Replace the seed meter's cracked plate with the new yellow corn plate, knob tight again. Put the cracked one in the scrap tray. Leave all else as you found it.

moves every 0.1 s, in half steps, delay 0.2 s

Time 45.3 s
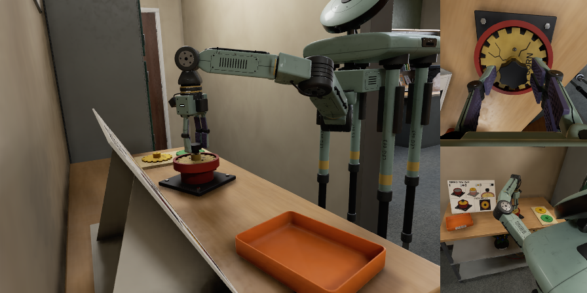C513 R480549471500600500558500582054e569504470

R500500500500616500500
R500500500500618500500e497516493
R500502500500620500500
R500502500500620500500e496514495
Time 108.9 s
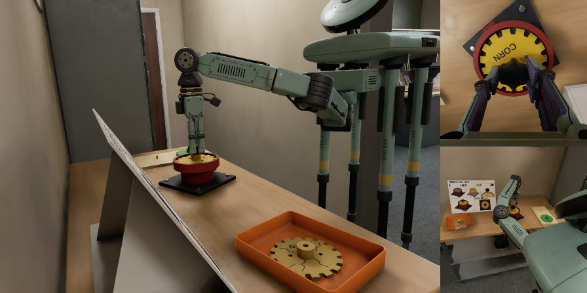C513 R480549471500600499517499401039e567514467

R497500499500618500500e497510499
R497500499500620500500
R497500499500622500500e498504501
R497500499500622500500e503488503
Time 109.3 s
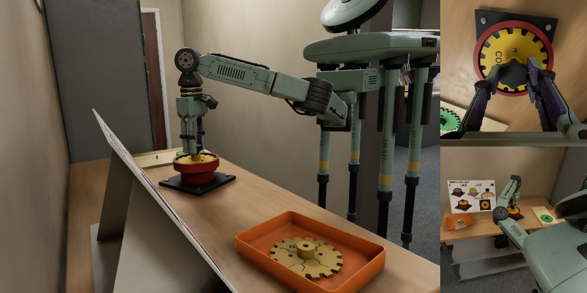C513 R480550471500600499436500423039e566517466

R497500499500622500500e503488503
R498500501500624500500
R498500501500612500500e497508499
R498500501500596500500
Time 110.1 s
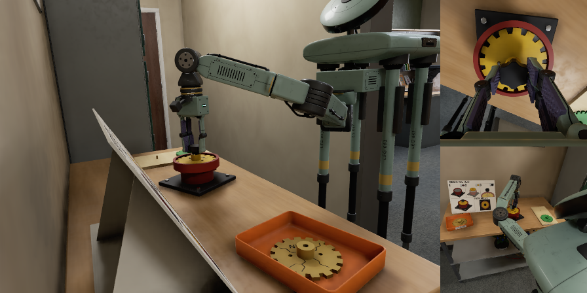C513 R480550471500600500419500559039e565518466

hold
hold
R500500500
R500500500500506500517
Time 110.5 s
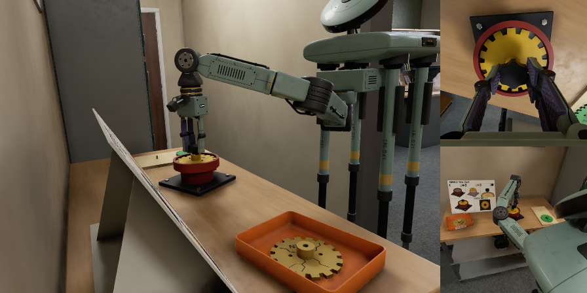C513 R480550471500600500426500568039e566517466

hold
hold
hold
hold
hold
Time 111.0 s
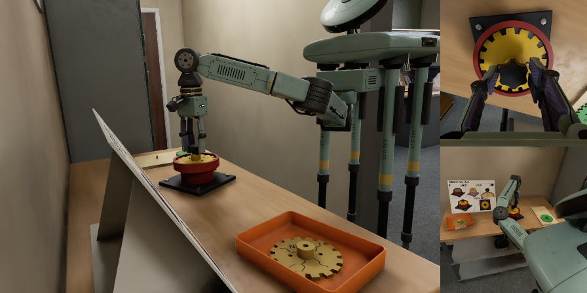C513 R480550471500600500428500569051e566517466

R500488500500500500507
R500464500
R509438505498500505521
R524420514493500514500e536458497
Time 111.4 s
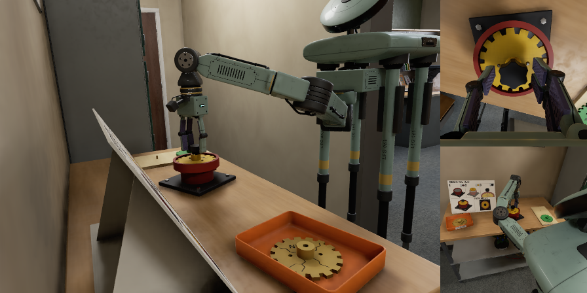C513 R480549471500600500428500569057e566516466

R539420520488500523522e567456484
R551432526484500529500
R553446527484500529513
R549456527485500526500
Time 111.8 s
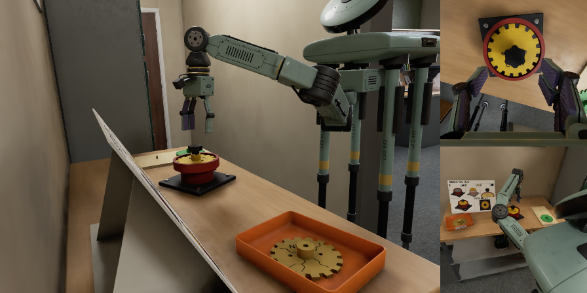C513 R485534473490599495428496570084e573509466

R538466521489500520508
R529476516494500516500
R517486508497500508500
R506494504499500503500
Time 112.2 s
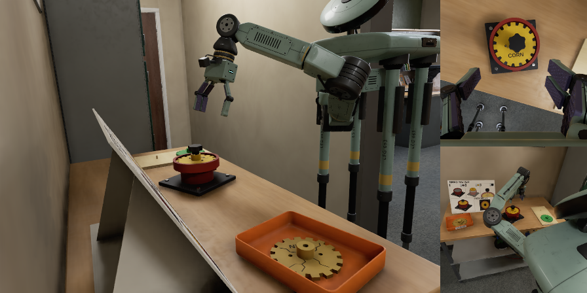C513 R495524478471594484430490570100e589506461

hold
hold
hold
hold
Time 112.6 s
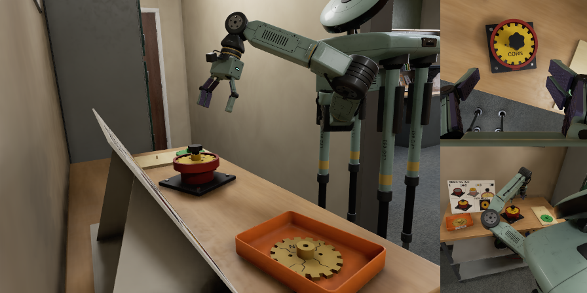C513 R497522480467593483430488570100e592506460

hold
hold
hold
hold
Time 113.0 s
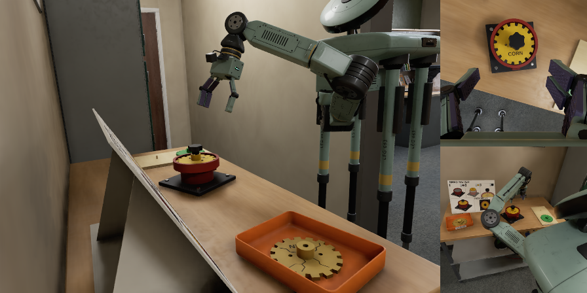C513 R497522480467593483430488570100e592506460

hold
hold
hold
hold
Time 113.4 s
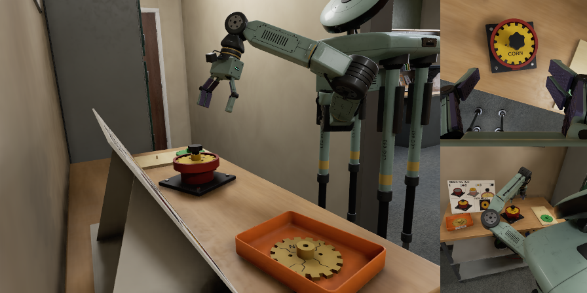C513 R497522480467593483430488570100e592506460

done
